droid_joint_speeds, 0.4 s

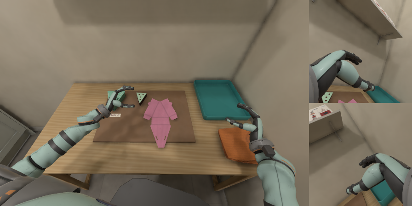R joints -6 16 -2 124 56 -26 55, 446 -181 300, 53 84 -5, 83 -51 22, 68, tips 13 0 105, 18 79 106, 3 82 106. L joints -7 46 -10 114 -11 15 110, 429 234 284, 42 -90 -12, -82 -33 -46, 68, tips 13 0 105, 18 -79 106, 3 -82 106. Torso joints 356. Camera 83 24 685, 64 19 -75, 28 -96 -1

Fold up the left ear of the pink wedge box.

[0.75, 0.26, -0.45, -0.63, 0.07, 0.06, -0.34, 0.18, 0.000, 0.000, -0.003, 0.000, -0.004, 0.000, 0.000, -0.001, -0.001, 0.44, 0.30, -0.28, -0.17, 0.09, -0.48, 0.12, 0.18, 0.000, 0.000, 0.000, 0.000, 0.004, 0.000, 0.000, 0.001, 0.000, 0.000]
